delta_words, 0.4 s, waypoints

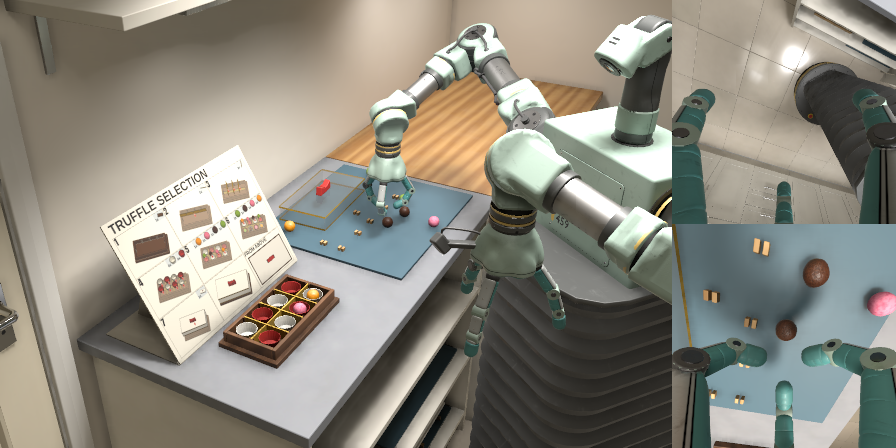R 120 869 1578, 0 100 0, 70 0 -71, 38, tips 0 -27 132, 23 14 133, -23 13 133. L 227 627 827, 0 100 0, -40 0 92, 142, tips 0 82 147, 71 -41 147, -71 -41 147. Base. Camera 1786, 0 50 87, 100 0 0

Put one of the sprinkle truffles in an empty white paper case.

R right 9 down 8 away 17 ccw 1 open 1t500501500i500500500m499500501 L left 1 tipaway 0 B500500500
